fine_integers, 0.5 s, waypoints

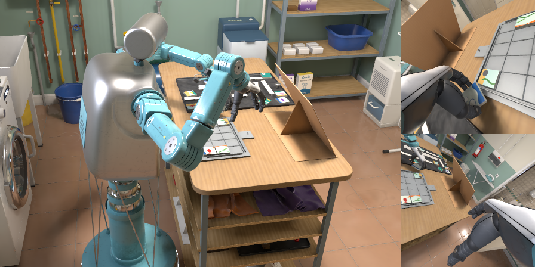R 361 -400 362, 0 0 -100, 92 38 0, 96, tips 15 -12 123, 21 106 124, 4 106 125. L 508 200 61, -5 5 -100, -78 62 7, 50, tips 15 -15 125, 24 -79 125, 7 -80 125. Base. Camera -195 -1560 1050, 28 81 -52, 95 -32 2
36059,-40008,36205,17427,26136,-37,9600,1503,-1201,12308,2119,10563,12425,406,10632,12533,50844,19964,6066,13578,-28043,-1025,5009,1496,-1463,12453,2357,-7920,12516,669,-8024,12535,0,0,0

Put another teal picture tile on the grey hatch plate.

36056,-40021,36211,17427,26135,-32,9600,1500,-1198,12309,2123,10560,12426,403,10630,12534,41984,15220,5427,2892,-31101,-1582,3513,1540,-2468,12342,2296,-7310,12447,659,-7494,12438,-2,-1,1
